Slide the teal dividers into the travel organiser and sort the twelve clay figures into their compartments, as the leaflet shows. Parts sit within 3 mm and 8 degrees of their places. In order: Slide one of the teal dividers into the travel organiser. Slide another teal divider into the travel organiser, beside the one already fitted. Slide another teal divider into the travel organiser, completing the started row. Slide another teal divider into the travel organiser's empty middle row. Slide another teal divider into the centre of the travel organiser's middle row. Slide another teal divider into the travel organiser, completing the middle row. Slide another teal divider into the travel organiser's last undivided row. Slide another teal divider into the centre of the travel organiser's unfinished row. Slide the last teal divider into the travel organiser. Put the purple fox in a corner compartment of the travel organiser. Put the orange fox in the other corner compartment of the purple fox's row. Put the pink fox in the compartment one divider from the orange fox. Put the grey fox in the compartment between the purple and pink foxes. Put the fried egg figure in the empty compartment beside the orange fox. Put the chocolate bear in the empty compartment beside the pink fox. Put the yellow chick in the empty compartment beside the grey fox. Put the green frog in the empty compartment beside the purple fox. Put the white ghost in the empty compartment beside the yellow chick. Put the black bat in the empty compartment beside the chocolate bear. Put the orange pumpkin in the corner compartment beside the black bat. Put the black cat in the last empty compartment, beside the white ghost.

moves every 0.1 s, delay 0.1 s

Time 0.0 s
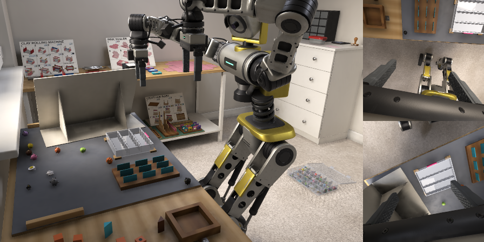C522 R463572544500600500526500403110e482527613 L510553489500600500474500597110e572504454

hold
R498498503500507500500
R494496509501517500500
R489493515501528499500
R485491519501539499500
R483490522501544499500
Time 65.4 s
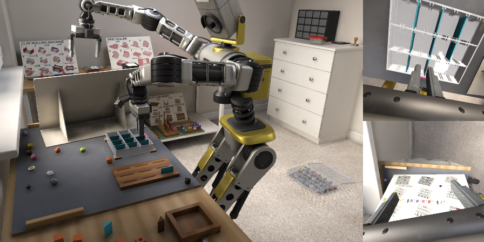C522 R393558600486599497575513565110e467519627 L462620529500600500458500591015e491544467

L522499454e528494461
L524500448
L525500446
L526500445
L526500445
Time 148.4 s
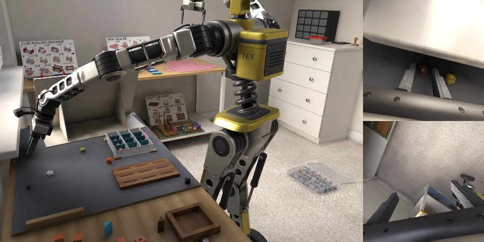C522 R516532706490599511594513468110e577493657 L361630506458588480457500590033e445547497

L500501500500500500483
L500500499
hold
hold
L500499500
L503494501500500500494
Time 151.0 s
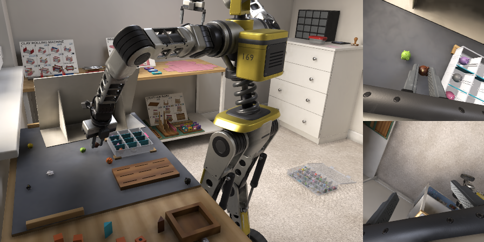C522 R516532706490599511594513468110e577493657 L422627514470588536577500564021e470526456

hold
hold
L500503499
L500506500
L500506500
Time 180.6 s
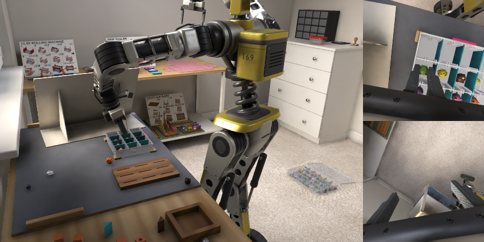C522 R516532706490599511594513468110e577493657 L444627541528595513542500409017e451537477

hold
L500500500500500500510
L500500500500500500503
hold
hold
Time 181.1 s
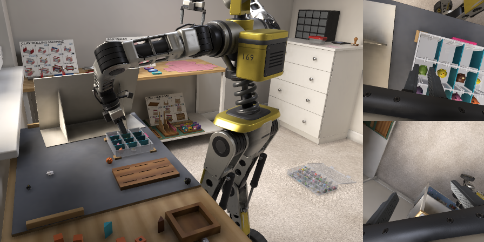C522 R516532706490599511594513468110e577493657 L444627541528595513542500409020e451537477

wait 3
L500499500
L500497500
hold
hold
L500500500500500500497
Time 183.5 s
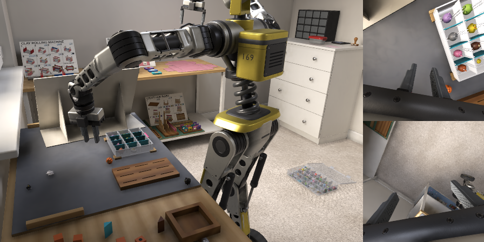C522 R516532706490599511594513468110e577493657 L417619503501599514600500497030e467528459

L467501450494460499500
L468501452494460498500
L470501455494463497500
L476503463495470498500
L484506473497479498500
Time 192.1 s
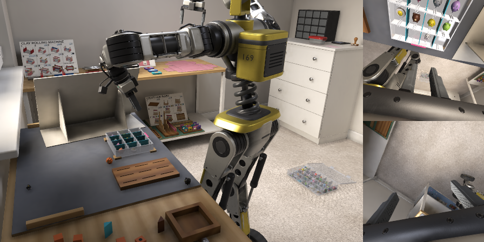C522 R516532706490599511594513468110e577494657 L460594537538591519456500590026e464528461

L500476500
L500489500
hold
hold
hold
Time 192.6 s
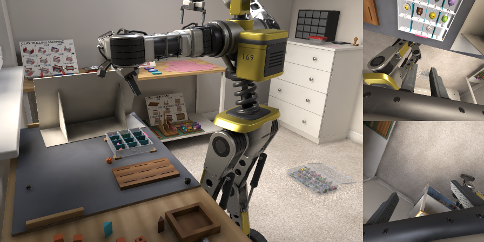C522 R516532706490599511594513468110e577493657 L460581537538591519456500590026e466528460

R500502500 L500502500
R500508500e500507500 L500508500e500508500
R500516500e500516500 L500516500e500517500
R500522500e501521500 L500522500e500521500
R500525500e502522501 L500525500e499521500
R500523500e501521501 L500524500e499520500
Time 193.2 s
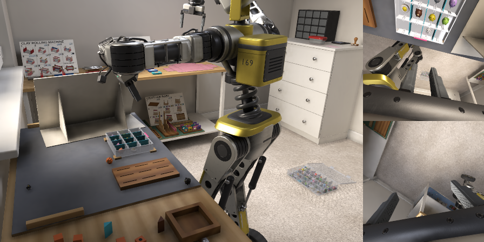C522 R516538706490599511594513468110e577499657 L460588537538590519456500590026e465534460

R500521500e500520500 L500521500e500519500
R500520500e500520500 L500520500e500520500
R500519500e500520500 L500519500e500520500
R500517500e499519499 L500517500e500520500
R500512500e497518498 L500512500e500520500
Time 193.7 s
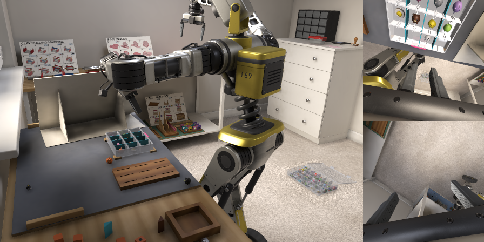C522 R516552706490599511594513468110e578513657 L460601537538590519456500590026e465548460

L500505500
hold
R500500500
R500502500
hold
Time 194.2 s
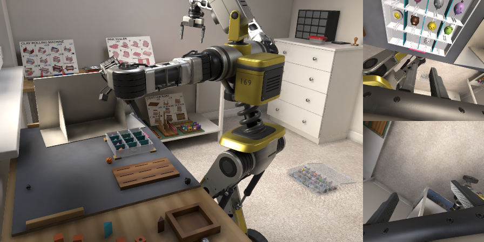C522 R516553706490599511594513468110e577515657 L460603537538590519456500590026e466550460

L499501499
L494502493499496501500
L485503485499491502500
L474505474498485504500
L464507463496479505500
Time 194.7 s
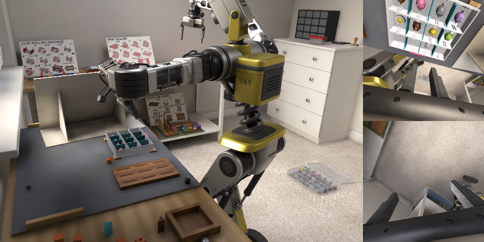C522 R516554706490599511594513468110e577515657 L457604534536591520451500587026e468550458

L458509457496475505500
L456509454495474505500e521497487
L456509453494474505500e514500492
L456509453494473504500e509499495
L456509452493473504500e502498499
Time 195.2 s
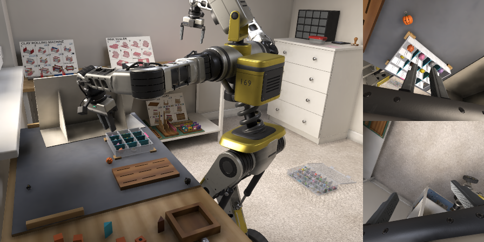C522 R516554706490599510594513468110e577515657 L432609507515596524414500551026e481548450

L457509452492474503500e496500502
L457509453492474502500
L456509453493474502500
L456509452492474501500
L458509453492474500500
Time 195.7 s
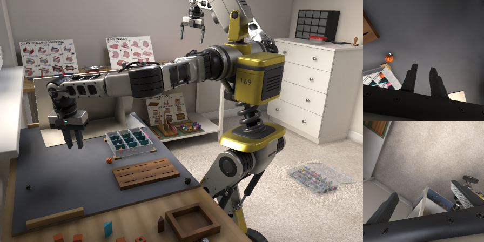C522 R516554706490599511594513468110e577515657 L408614480501599514400501503026e475548453

L462508457493476500500
L465508461494478500500
L470508467494481499500
L475508474495485499500
L480509480496488499500
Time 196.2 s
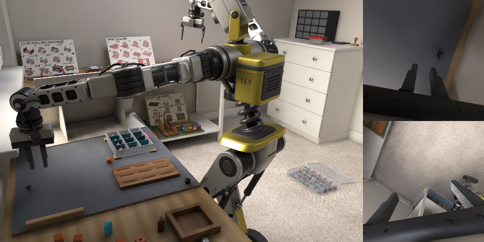C522 R516554706490599511594513468110e577515657 L390618457500600503408501462026e459552466

L488513488498493500500
L494515495499497500500
L497509498499499500500
L498503501
hold
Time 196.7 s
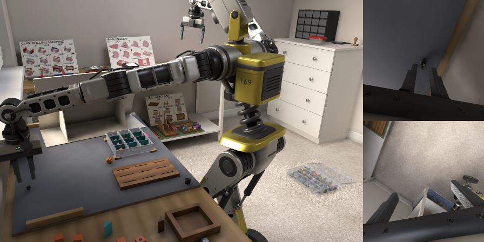C522 R516554706490599511594513468110e577515657 L386624452501600500412501453026e453557475

hold
L501509500500499500500
L502517499500498501500
L502516499
L501510499
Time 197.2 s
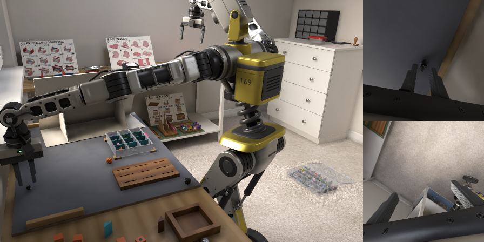C522 R516554706490599511594513468110e577515657 L386628452500600500413500451026e453558475

L500506501
L500504501
L500502500
L500501500500500500483
hold
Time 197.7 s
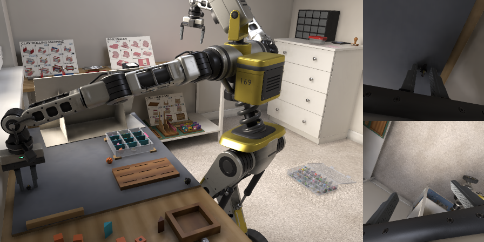C522 R516554706490599511594513468110e577515657 L386631452499600500413500451026e452560476

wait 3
L500501500500500500495
hold
hold
Le499506502
Le501508501
Re500501500
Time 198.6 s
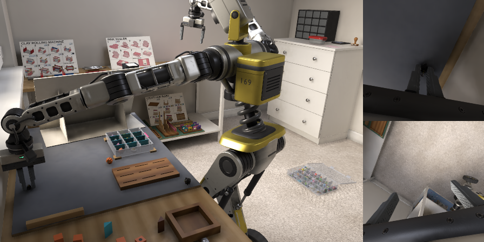C522 R516554706490599511594513468110e577514657 L386631452499600500413499451014e453560476

hold
hold
hold
Le499506503
hold
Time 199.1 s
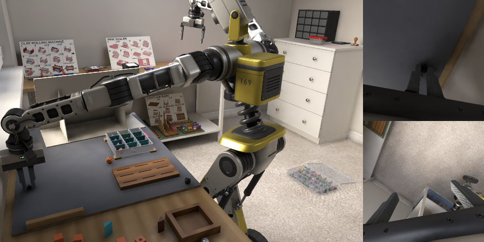C522 R516554706490599511594513468110e577514657 L386631452500600500413500451014e453562475

Le500508501
hold
hold
Le499505501
L499495501
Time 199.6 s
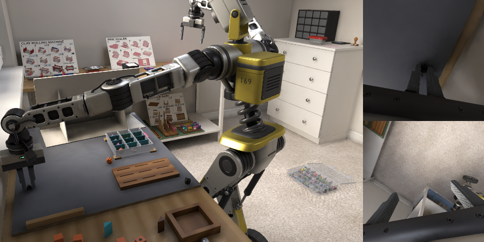C522 R516554706490599511594513468110e577514657 L386631452500600500413500451014e454565476

L499487500
L500477500500500500500
L500471501
L503470504501504500500
L506474511503509500500
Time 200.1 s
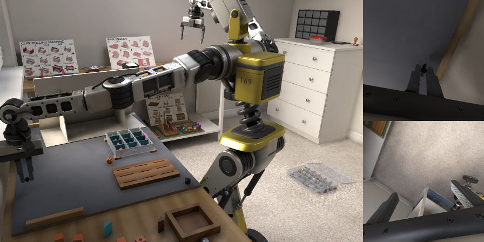C522 R516554706490599511594513468110e577514657 L386620452499600500412499452014e456558470

L511479521505514500500e512455484
L515485528506519500500e512453489
L520487530507521499500e513460492
L523485535509525498500e512468495
L527481544510532496500
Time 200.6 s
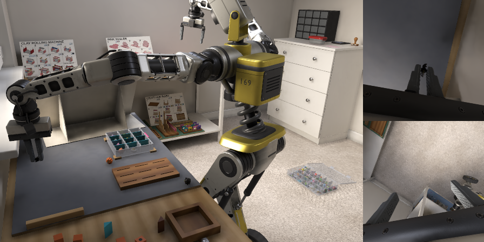C522 R516554706490599510594513468110e577515657 L394611465502600509402503483014e463536464

L531478549510537495500
L532477550510538494500
L533477549509538492500
L533477548508539491500
L532477547507538492500
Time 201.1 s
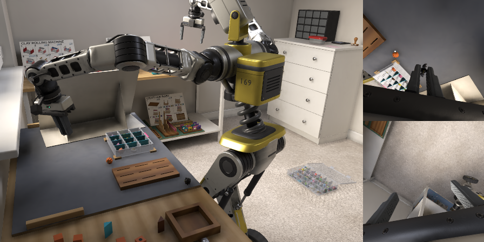C522 R516554706490599511594513468110e577515657 L411599492523596518415511551014e466532463

L531478546505538492500
L530478542502536494500e486515510
L527479536501534498500e489498513
L526479535501534501500e492476518
L527478538501536503500e496463522
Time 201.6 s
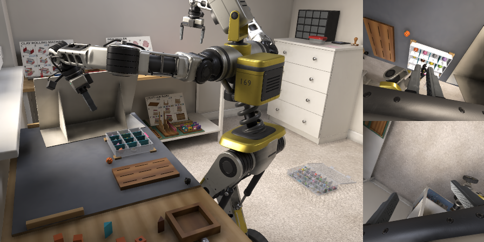C522 R516554706490599511594513468110e577515657 L427586515539592499469514594014e460532470

L529476542502538506500e498463525
L529475544504540507500e500467524
L528475544506540507500
L528476544507540506500
L528475545508540505500
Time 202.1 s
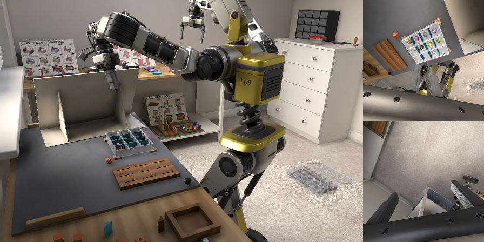C522 R516554706490599511594513468110e577515657 L441575536522596481534511594014e459516481

L529475546509540504500
L529475547509541503500e502483526
L529474547510541502500e502486527
L530475547510540500500e503485527
L529476545509538499500e502489527
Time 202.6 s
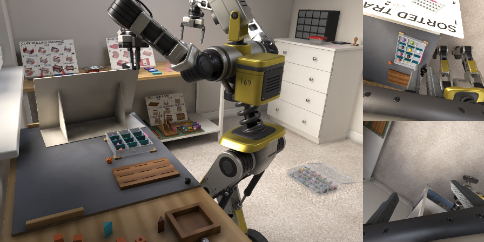C522 R516554706490599511594513468110e577515657 L457561561501599487590505544014e460504496

L526479541509534498500e496498526
L518484529507524498500e495502519
L510490517504514499500
L505495508502506499500
hold
